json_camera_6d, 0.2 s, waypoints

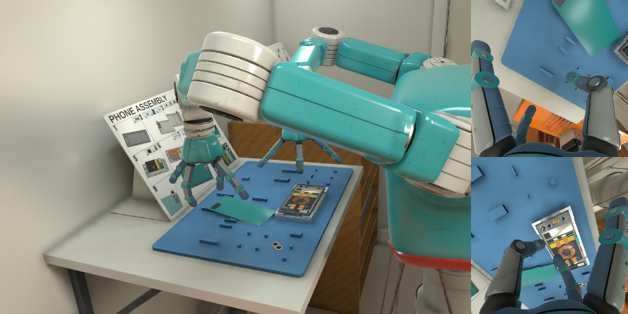R 160 24 1047, 9 94 33, -9 34 -94, 22, tips 0 -18 123, 96 0 108, 0 18 123, -96 0 109. L -59 74 870, 9 94 33, 59 -32 75, 71, tips 0 42 123, 96 0 108, 0 -42 124, -96 0 109. Base. Camera 480, -9 -94 -33
{"right": {"position": [0.160, 0.024, 1.047], "rotation": [0.992, -0.057, -0.112, -0.086, 0.339, -0.937], "gripper": 0.022, "thumb": [0.000, -0.018, 0.123], "index": [0.096, 0.000, 0.108], "middle": [0.000, 0.018, 0.123], "ring": [-0.096, 0.000, 0.109]}, "left": {"position": [-0.059, 0.074, 0.870], "rotation": [-0.805, -0.127, 0.580, 0.587, -0.316, 0.745], "gripper": 0.071, "thumb": [0.000, 0.042, 0.123], "index": [0.096, 0.000, 0.108], "middle": [0.000, -0.042, 0.124], "ring": [-0.096, 0.000, 0.109]}, "base": [0.000, 0.000, 0.000]}

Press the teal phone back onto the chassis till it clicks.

{"right": {"position": [0.166, -0.004, 1.090], "rotation": [0.992, -0.060, -0.112, -0.086, 0.341, -0.936], "gripper": 0.022, "thumb": [0.000, -0.018, 0.123], "index": [0.096, 0.000, 0.108], "middle": [0.000, 0.017, 0.123], "ring": [-0.096, 0.000, 0.109]}, "left": {"position": [-0.042, 0.069, 0.900], "rotation": [-0.804, -0.123, 0.582, 0.586, -0.329, 0.741], "gripper": 0.071, "thumb": [0.000, 0.042, 0.123], "index": [0.096, 0.000, 0.108], "middle": [0.000, -0.043, 0.124], "ring": [-0.096, 0.000, 0.108]}, "base": [0.000, 0.000, 0.000]}
